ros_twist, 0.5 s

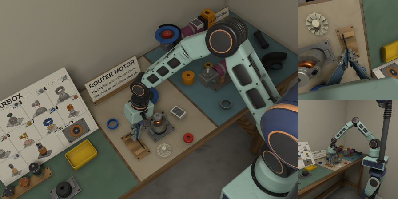R 500 232 30, 1 25 -97, 2 97 25, 3. Base. Camera -111 485 1118, 53 -30 -80, -59 -80 -10

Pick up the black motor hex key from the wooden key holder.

twist: {linear: {x: -0.005, y: -0.042, z: 0.049}, angular: {x: -1.47, y: 0.05, z: 0.00}}
gripper: {position: 0.000}
cmd_vel: {linear: {x: 0.000, y: 0.000}, angular: {z: 0.000}}
